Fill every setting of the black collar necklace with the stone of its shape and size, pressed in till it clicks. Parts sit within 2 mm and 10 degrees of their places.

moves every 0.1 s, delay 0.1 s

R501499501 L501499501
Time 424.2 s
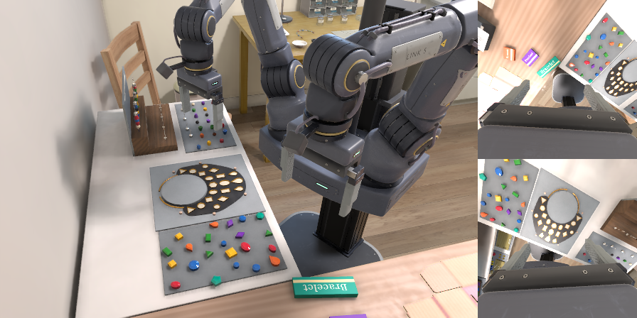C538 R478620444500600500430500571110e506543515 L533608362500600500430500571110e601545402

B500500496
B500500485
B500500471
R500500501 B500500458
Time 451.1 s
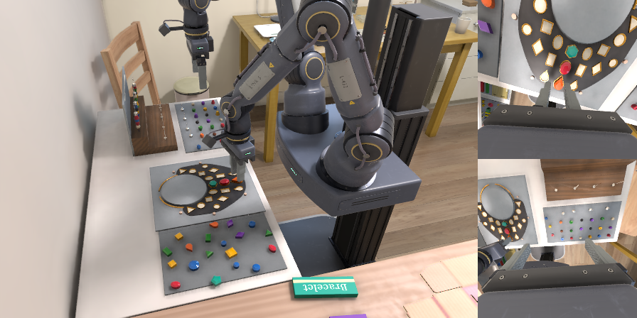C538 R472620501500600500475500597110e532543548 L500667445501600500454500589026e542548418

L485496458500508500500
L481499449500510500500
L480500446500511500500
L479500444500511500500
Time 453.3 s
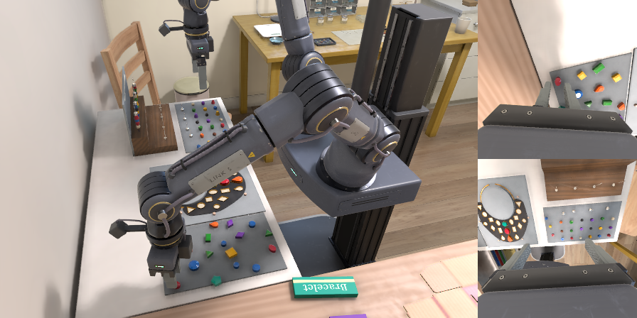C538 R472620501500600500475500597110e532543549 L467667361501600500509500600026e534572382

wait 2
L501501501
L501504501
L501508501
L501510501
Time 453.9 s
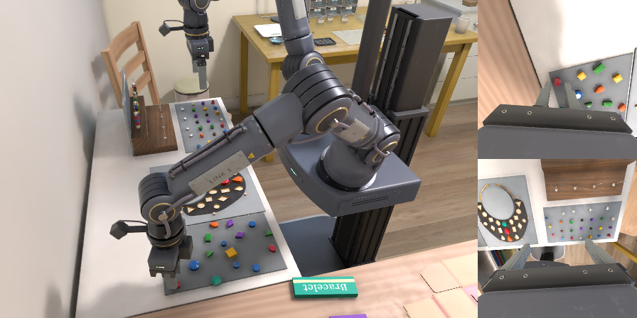C538 R472620501500600500475500597110e532543549 L467669362501600500509500600026e533572382

L501510501
L501508501
L501505500
L501503500
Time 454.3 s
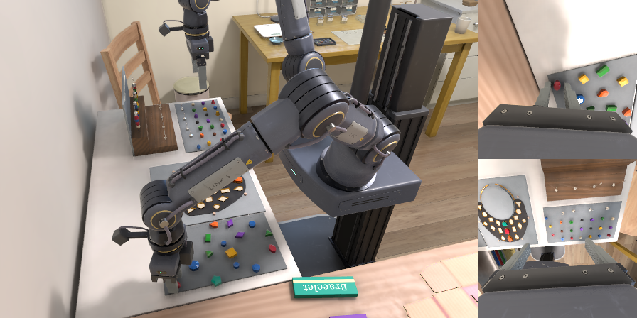C538 R472620501500600500475500597110e532543549 L467673362501600500509500600026e532574381

hold
L501500501
hold
hold
L501499501500500500474
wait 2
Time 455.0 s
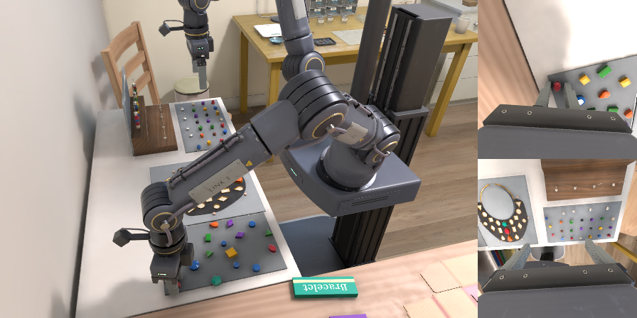C538 R472620501500600500475500597110e532543549 L468674362501600500509500600026e532574381

L500499500
hold
hold
hold
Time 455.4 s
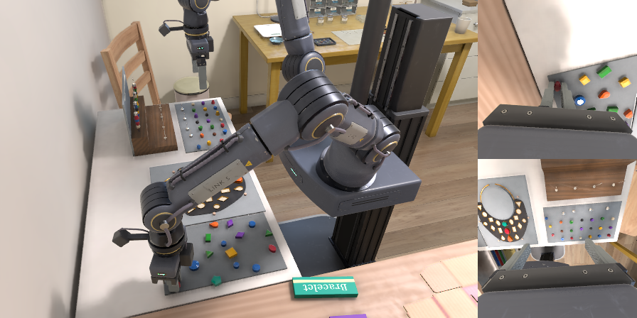C538 R472620501500600500475500597110e532543549 L467674362501600500509500600013e532575381

hold
L501493501
L501486502
L502482507
L503482516500498500500
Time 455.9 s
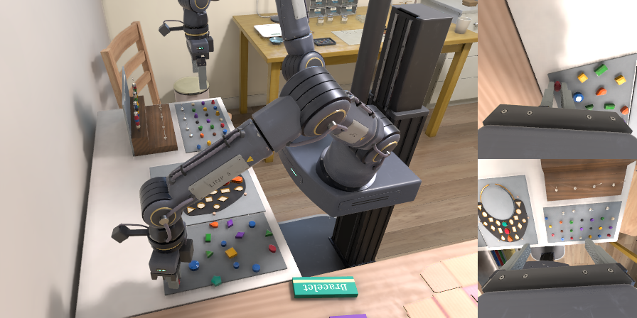C538 R472620501500600500475500597110e532543549 L467670362501600500509500600013e533573381

L505489531500496500500
L507495545500495500500
L508498554500495500500
L509499559500494500500
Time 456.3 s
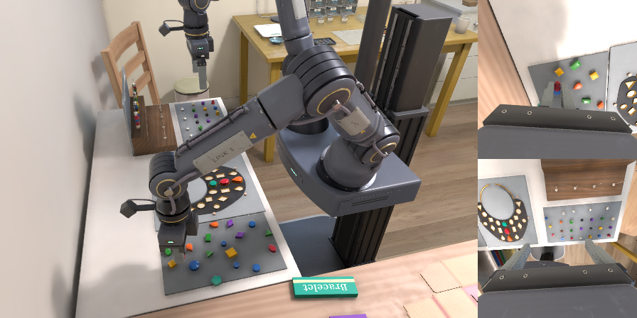C538 R472620501500600500475500597110e532543549 L470666377501600500503500600013e535566387

L509499560500494500500
L509499558501494500500
L509499560501493500500
L509499559500493500500
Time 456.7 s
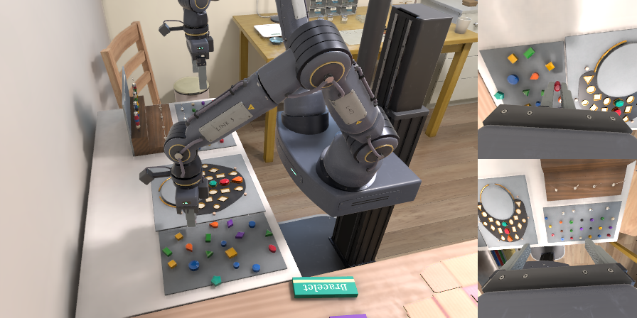C538 R472620501500600500475500597110e532543548 L474666406500600500492500600013e535558399

L509499560500494500500
L509500559501494500500
L509501559501494500500
L509502557500494500500
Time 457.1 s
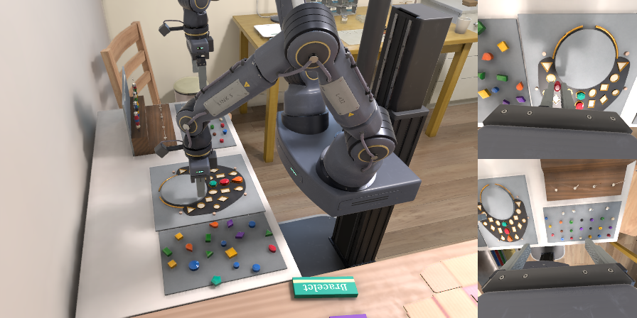C538 R472620501500600500475500597110e532543548 L478666433500600500483500598013e532555412

L507504548500495500500e490501522
L506506539501496500500
L504508523501497500500
L503509511
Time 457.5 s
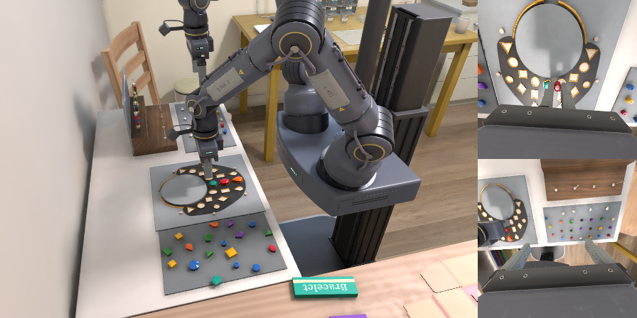C538 R472620501500600500475500597110e532543548 L480669450501600500476500597013e528556420

L501507503
L500505500
hold
hold
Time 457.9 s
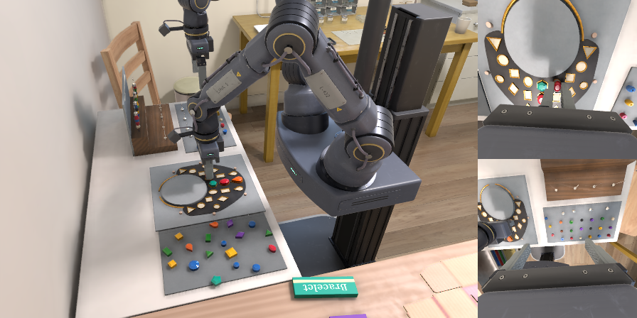C538 R472620501500600500475500597110e532543548 L480671450501600500476500597013e527557421

hold
hold
hold
L502499499
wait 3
L500501500
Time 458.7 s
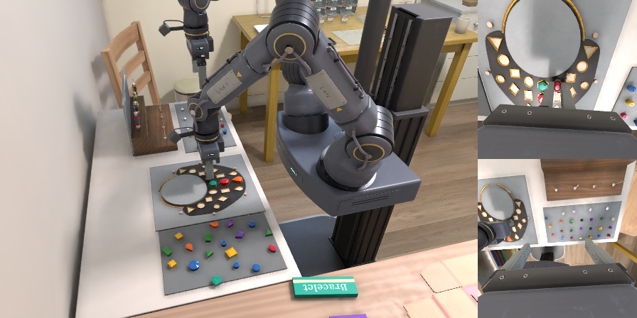C538 R472620501500600500475500597110e532543548 L480671450501600500476500597013e527557421

L500502500
L500503499
L501503499
L501505500
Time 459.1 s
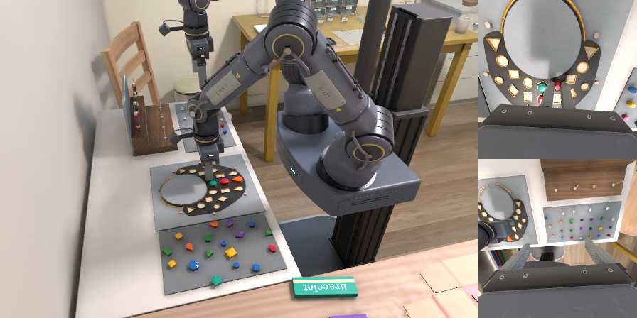C538 R472620501500600500475500597110e532543548 L480673450501600500476500597013e526558421

L501508500
L501512500
L501515500
hold
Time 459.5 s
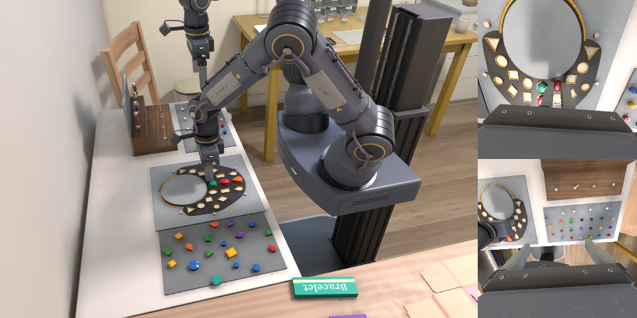C538 R473620501500600500475500597110e532543548 L480673450500600500476500597013e526558421

hold
hold
L501506500500500500510
L501500500500500500507
L501499500
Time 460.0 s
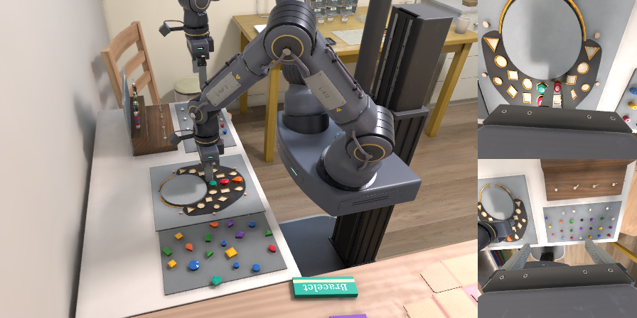C538 R472620501500600500475500597110e532543548 L480673450500600500476500597013e526558421

hold
hold
L501498500
L501493500
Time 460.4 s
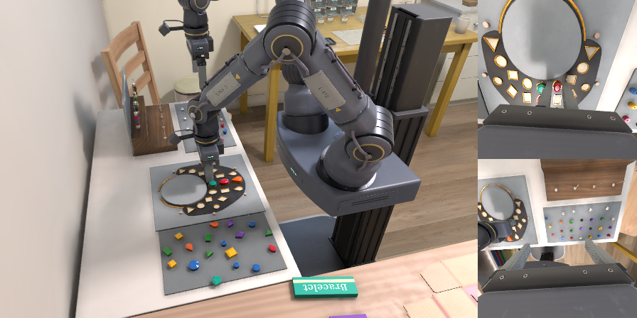C538 R472620501500600500475500597110e532543549 L480673450500600500476500597020e526558422

L501487499500499500500
L502484492500495500500
L502483483500489500500
L503489467500478500500
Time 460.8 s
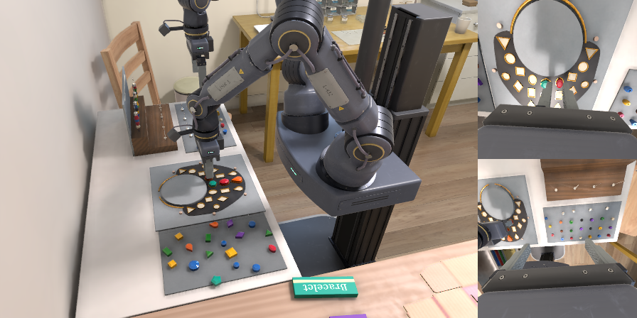C538 R472620501500600500475500597110e532543549 L480667447500600500468500595020e531555419

L503496452500467500500
L504499443500460500500
L504500439500457500500
L504500436500455500500
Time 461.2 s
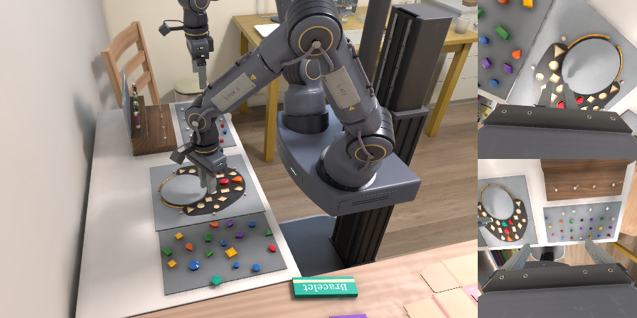C538 R472620501500600500475500597110e532543548 L481666423500600500422500562020e536552412

L504501437500456500500
L504501445500461500500
L504502453499467500500
L503501469499478500500
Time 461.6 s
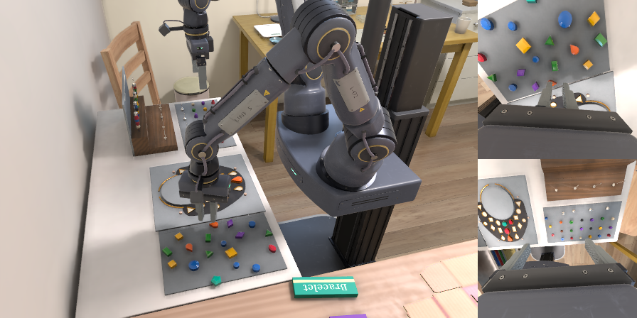C538 R472620501500600500475500597110e532543548 L483667398500600501400500506020e538553407

L501501484500489500500
L501500494
L501500499499499500500
hold
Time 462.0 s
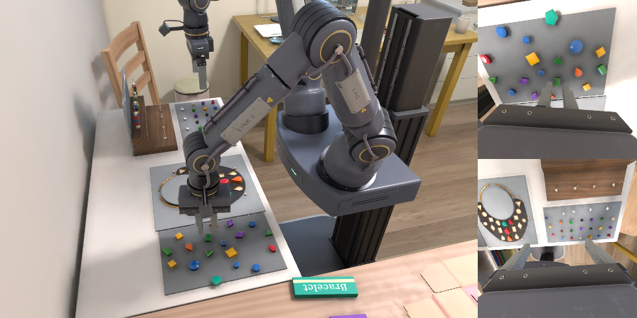C538 R472620501500600500475500597110e532543548 L483667394500600500400500496020e538554406

hold
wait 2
L501502501500500500504
L501505501
L501507500
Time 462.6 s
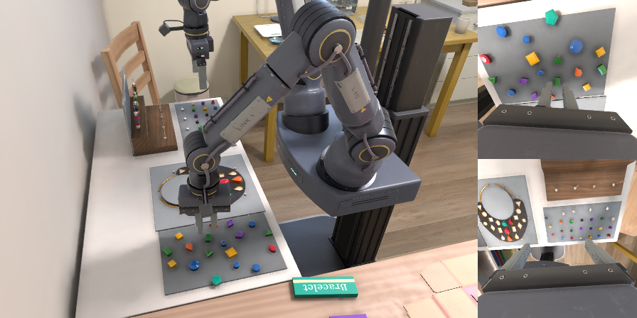C538 R472620501500600500475500597110e532543548 L483668394501600500400501496022e537554406

L501509500500501500500
L501510501
L501509501
L501506500
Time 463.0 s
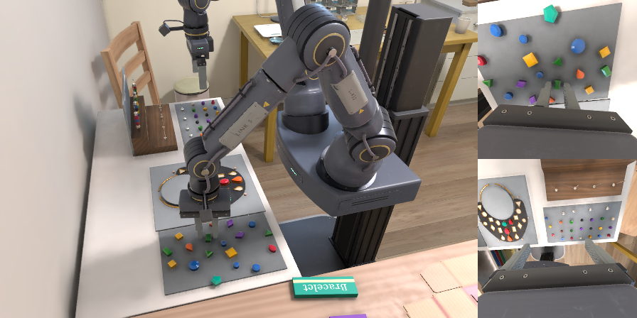C538 R472620501500600500475500597110e532543548 L483672394501600500400501497024e535555406

L501503500
hold
hold
hold
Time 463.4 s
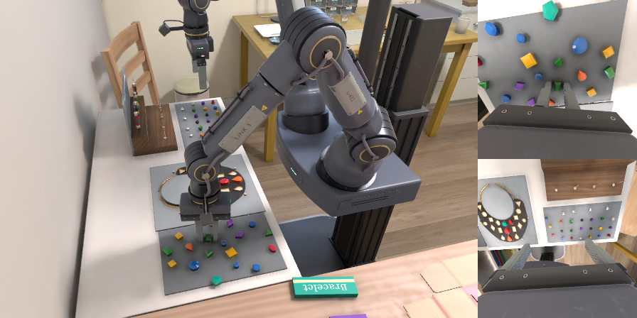C538 R472620501500600500475500597110e532543548 L483673394501600500400501497024e534556406

L501500500500500501476
hold
L501499500
hold
hold
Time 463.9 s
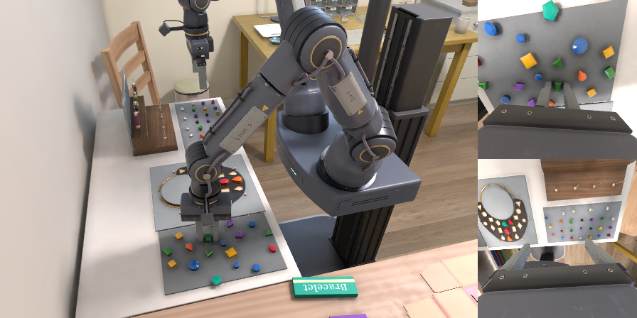C538 R472620501500600500475500597110e532543548 L483674394500600500400500497020e534556405

hold
hold
hold
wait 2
L501493500
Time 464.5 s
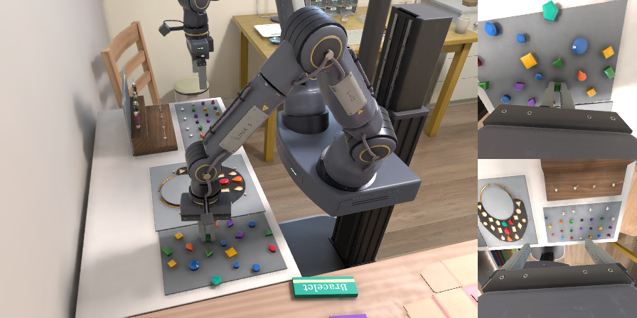C538 R472620501500600500475500597110e532543548 L483674394500600500400500497011e534556406

L501486501500501500500
L501482507500504500500
L502483515500509500500
L503489529500519500500
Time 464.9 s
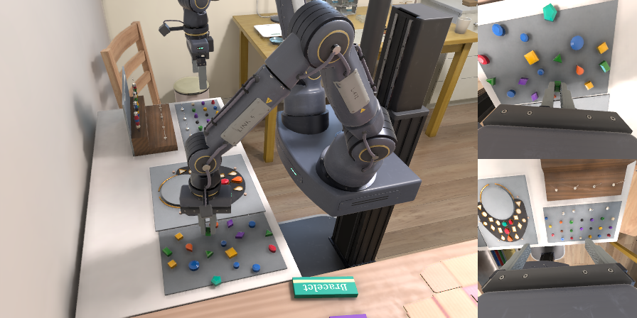C538 R472620501500600500475500597110e532543548 L483667397500600500400500503011e538553407

L504495542500528499500
L505498550500533500500
L506500555501536500500
L506500556501537500500
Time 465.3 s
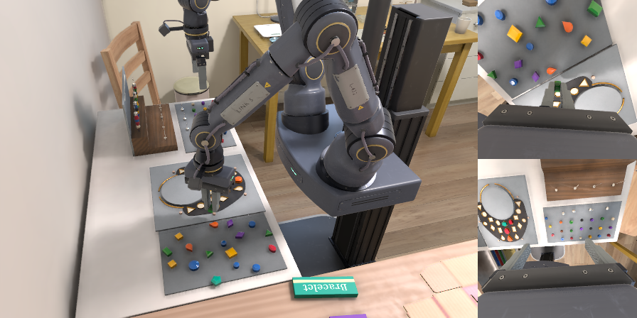C538 R472620501500600500475500597110e532543548 L485666418500600500413500549011e539551412

L505500556500537500500e494501511
L505500555500537500500
L506501553500535500500
L505504546500530500500
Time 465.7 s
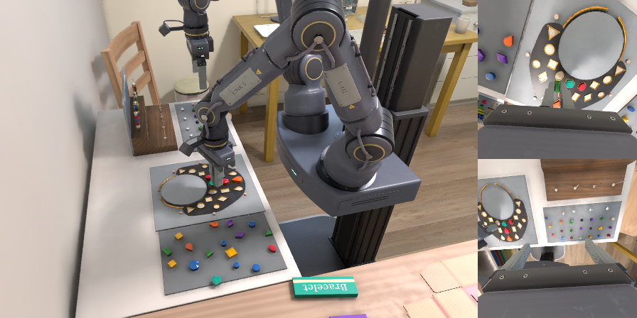C538 R472620501500600500475500597110e532543548 L487666439501600500447500585011e537551416

L504507536501523500500
L503508522501515500500
L502509510500507500500
L501507502500502500500
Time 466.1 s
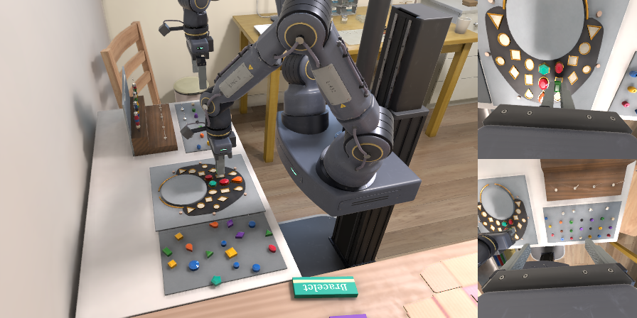C538 R472620501500600500475500597110e532543548 L488669453501600500475500597011e532553422

L500504500
L501502499
hold
hold
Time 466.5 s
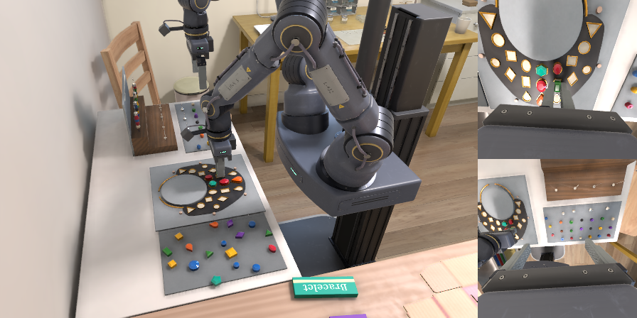C538 R472620501500600500475500597110e532543548 L488671453501600500476500597011e531554423

hold
L500501500
L500502500
L500502500500499500500
L501503500
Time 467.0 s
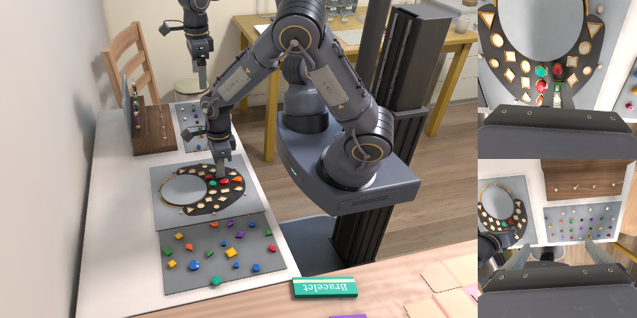C538 R472620501500600500475500597110e532543548 L488672453501600500476500597011e530555423

L501505500
L501507499
L501511499
L501514499
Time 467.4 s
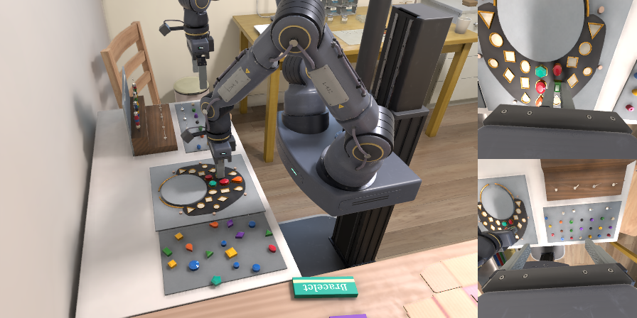C538 R472620501500600500475500597110e532543548 L488673453501600500475500597011e529555423

L501514500
hold
hold
L501506500500500500512
L501501500
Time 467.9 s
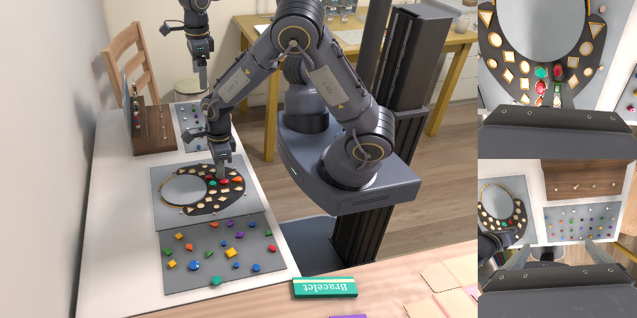C538 R472620501500600500475500597110e532543548 L488673453500600500475500597011e529555423

L501499500
hold
hold
L501498500
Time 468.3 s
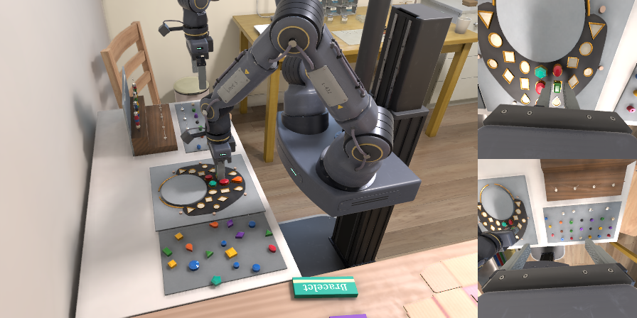C538 R472620501500600500475500597110e532543548 L488673453501600500475500597023e529555423

L501493500
L501487499
L499483494500503500500
L495483486500506500500
